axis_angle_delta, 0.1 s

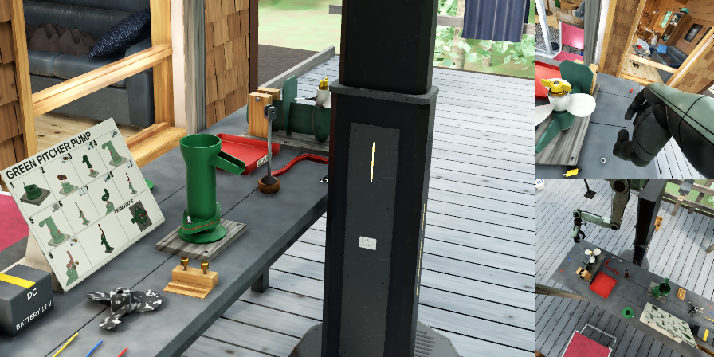R 459 241 992, -24 8 -97, 34 94 -1, 12, tips 22 35 128, 23 78 130, 8 53 90, -13 48 79. Base. Camera -2186 -587 1761, 85 37 -38, 41 -91 1

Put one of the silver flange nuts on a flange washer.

position: 0.2 -0.9 -5.2; rotation: -0.20 -0.57 -0.80 1.2; gripper: 1.1; thumb: 0.0 0.0 0.0; index: 0.0 0.0 0.0; middle: 0.0 0.0 0.0; ring: 0.0 0.0 0.0
base: 0.0 0.0 0.0
